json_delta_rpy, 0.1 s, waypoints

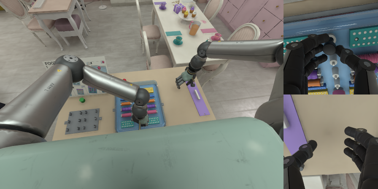R 513 -377 119, 0 1 -100, 0 100 1, 53, tips 0 -36 145, 23 34 147, 0 34 147, -23 34 147. L 281 -21 85, -1 1 -100, 21 98 0, 20, tips 0 17 144, 23 -12 145, 0 -21 147, -23 -13 145. Base. Camera 119 -10 782, 46 -6 -88, -12 -99 0

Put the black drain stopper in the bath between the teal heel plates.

{"right": {"position": {"x": -0.2, "y": 0.1, "z": 0.1}, "rotation": {"roll": 0.0, "pitch": -0.1, "yaw": -0.1}, "grip": 0.41, "thumb": {"thumb_x": 0.0, "thumb_y": 0.1, "thumb_z": -0.1}, "index": {"index_x": 0.0, "index_y": 0.6, "index_z": -0.1}, "middle": {"middle_x": 0.0, "middle_y": 0.6, "middle_z": -0.1}, "ring": {"ring_x": 0.0, "ring_y": -0.3, "ring_z": -0.1}}, "left": {"position": {"x": 0.8, "y": 2.6, "z": -14.3}, "rotation": {"roll": -0.3, "pitch": -0.1, "yaw": -0.8}, "grip": 0.04, "thumb": {"thumb_x": 0.0, "thumb_y": -7.9, "thumb_z": -3.1}, "index": {"index_x": 0.0, "index_y": -0.6, "index_z": -0.1}, "middle": {"middle_x": 0.0, "middle_y": 11.3, "middle_z": -3.4}, "ring": {"ring_x": 0.0, "ring_y": -0.6, "ring_z": -0.1}}, "base": {"forward": -0.2, "left": -0.1, "turn_left": 0.0}}
